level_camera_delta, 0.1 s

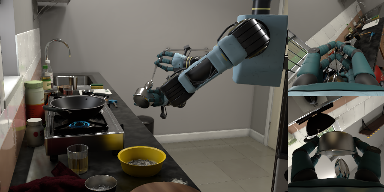R 3 308 1308, -74 -18 -64, 66 -37 -66, 72, tips 19 -43 131, 19 45 131, -19 47 131, -19 -45 131. L 71 157 1407, -85 -1 53, 41 62 67, 0, tips 19 6 131, 19 -6 131, -19 -7 130, -19 6 130. Camera 493, 0 22 97, 100 -2 0

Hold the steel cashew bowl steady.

R499500498500500500485t500515499i500477498m500475498r500524498 L500500499t501481490i499533476m499530478r499477487
